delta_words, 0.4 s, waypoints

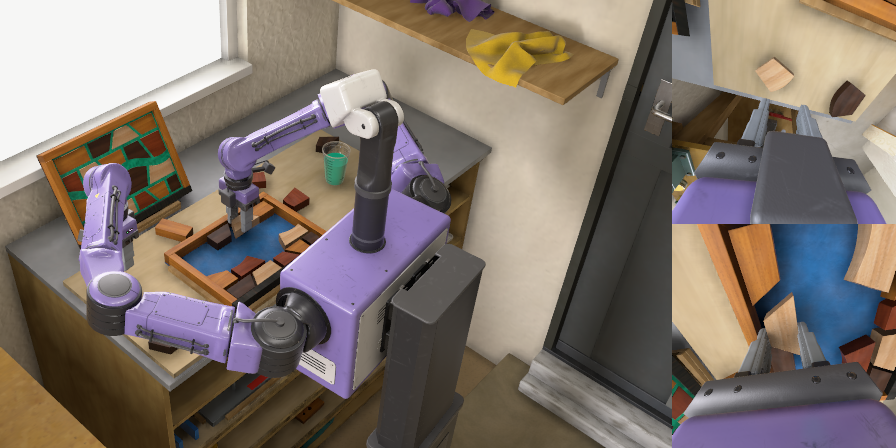R -169 1396 1608, 0 100 0, 75 0 -66, 38. L -410 1301 1359, 0 100 0, 81 0 -59, 41. Base. Camera 1457, 3 65 76, 100 -5 0

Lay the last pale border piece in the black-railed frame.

R down 16 tipaway 0 close 3 L right 0 B500500500
